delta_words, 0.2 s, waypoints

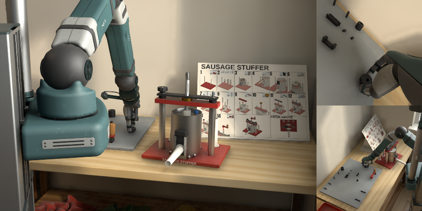R -98 510 1634, 0 100 0, 21 0 98, 13, tips 15 27 124, 15 67 125, 7 43 67. Base. Camera 1391, 0 25 97, 100 -1 0

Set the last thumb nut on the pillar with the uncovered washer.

R up 25 tipaway 0 close 13t501514496i502484495m500500497 B500500500
